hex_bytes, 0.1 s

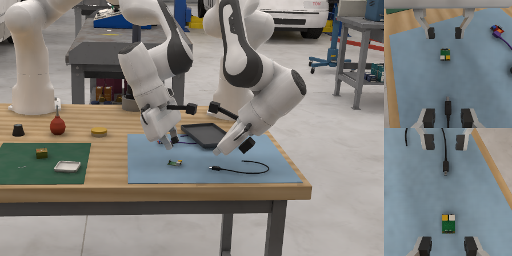R -34 497 1431, 44 89 -12, -27 0 -96, 40. L 98 497 1398, -65 73 20, 29 0 96, 32. Camera 1425, 1 30 95, 100 -4 0

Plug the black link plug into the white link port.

7E58008338008008008007DF80382A8008008009AD
